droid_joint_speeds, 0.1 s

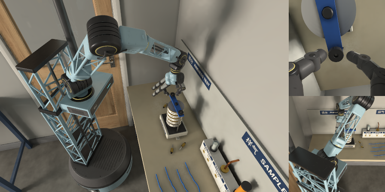R joints 28 39 62 113 -43 55 -139, 614 188 267, 0 -1 -100, -96 -27 1, 38, tips 0 -32 176, 30 124 157, 0 29 178, -30 125 157. Torso joints 569. Base. Camera 689 -664 1093, -21 67 -71, 96 28 -2

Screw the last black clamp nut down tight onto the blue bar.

[0.00, 0.00, 0.00, 0.00, 0.00, 0.00, 0.00, 0.81, 0.000, 0.030, 0.000, 0.000, 0.000, 0.000, 0.000, -0.040, 0.000, 0.000, 0.000, 0.000, 0.000, 0.000, 0.000, 0.00]
